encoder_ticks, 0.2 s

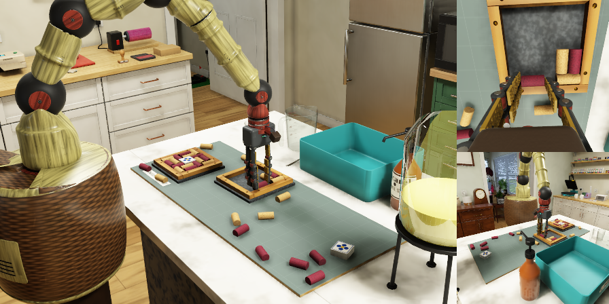R joints 43 30 35 81 1 34 -112, 470 -409 59, 0 0 -100, 93 -36 0, 44. Torso joints 385. Base. Camera -879 -1191 832, 76 51 -40, 54 -84 -5
2539,2384,2447,2975,2054,2432,771,44,385,0,0,2048

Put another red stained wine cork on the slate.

2540,2388,2448,2973,2054,2430,775,56,385,0,0,2048
